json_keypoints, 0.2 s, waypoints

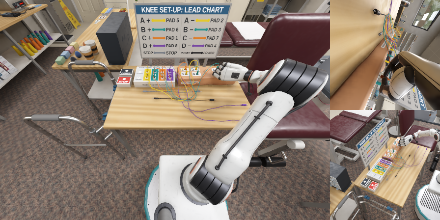R 734 -231 101, 94 9 -33, -9 100 1, 0, tips 25 54 155, 26 79 157, 9 65 89, -14 62 80, -31 59 72. Base. Head 0 54. Camera 14 155 625, 58 0 -81, 0 -100 0
{"arm": {"points": [621.3, -241.6, 140.7, 734.9, -240.9, 100.6, 733.1, -221.0, 100.8], "thumb": [24.7, 54.0, 154.5], "index": [26.5, 78.8, 156.6], "middle": [9.4, 64.6, 89.1], "ring": [-14.3, 61.5, 79.6], "little": [-31.2, 59.1, 72.2]}, "base": [0.0, 0.0, 0.000], "head": [0.001, 0.951]}

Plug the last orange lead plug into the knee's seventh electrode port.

{"arm": {"points": [620.8, -241.7, 136.8, 734.3, -240.9, 96.5, 732.5, -221.0, 96.8], "thumb": [28.9, 73.2, 144.0], "index": [29.7, 60.9, 145.6], "middle": [9.4, 64.5, 89.2], "ring": [-14.5, 61.7, 79.5], "little": [-30.5, 59.0, 72.3]}}
